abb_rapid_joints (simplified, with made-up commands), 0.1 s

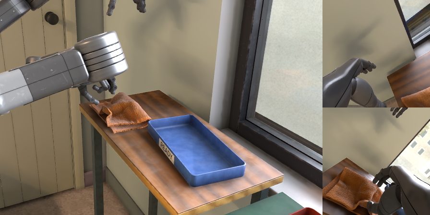R joints 117 9 -107 128 -146 102 -62, 463 33 80, 54 2 -84, 84 4 54, 44, tips 15 18 124, 24 76 125, 6 76 125, -10 41 65, -22 40 59. L joints 128 22 -74 76 -105 103 -124, 568 107 326, 2 0 -100, -99 -13 -2, 96, tips 15 12 123, 21 -106 124, 4 -106 125, -13 -107 122, -28 -104 102. Torso joints 181. Camera 139 -1012 534, 41 81 -41, 90 -43 4
T_ROB_R: MoveAbsJ [117.5,9.0,-106.7,127.7,-146.2,101.9,-61.7], v10, fine, tool0;
T_ROB_R: g_MoveTo 43.7;
T_ROB_R: Set_thumb [14.8,17.7,124.2];
T_ROB_R: Set_index [23.8,76.5,125.0];
T_ROB_R: Set_middle [6.1,76.3,125.1];
T_ROB_R: Set_ring [-10.1,41.4,64.6];
T_ROB_R: Set_little [-21.7,39.5,59.1];
T_ROB_L: MoveAbsJ [128.3,22.1,-73.8,75.7,-104.6,103.4,-123.6], v10, fine, tool0;
T_ROB_L: g_MoveTo 96.0;
T_ROB_L: Set_thumb [15.0,12.0,123.1];
T_ROB_L: Set_index [21.1,-105.6,124.2];
T_ROB_L: Set_middle [4.0,-106.2,125.3];
T_ROB_L: Set_ring [-12.6,-106.9,121.5];
T_ROB_L: Set_little [-28.2,-104.4,102.2];
Set_torso [181.2];

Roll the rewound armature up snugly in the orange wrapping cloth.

T_ROB_R: MoveAbsJ [118.1,8.7,-107.7,127.5,-147.1,101.8,-60.9], v80, fine, tool0;
T_ROB_R: g_MoveTo 44.1;
T_ROB_R: Set_thumb [15.0,17.3,124.2];
T_ROB_R: Set_index [23.8,76.6,124.9];
T_ROB_R: Set_middle [6.1,76.8,125.0];
T_ROB_R: Set_ring [-10.1,40.4,65.5];
T_ROB_R: Set_little [-21.6,39.6,59.3];
T_ROB_L: MoveAbsJ [127.9,22.2,-73.9,76.0,-104.7,103.2,-123.4], v30, fine, tool0;
Set_torso [183.4];
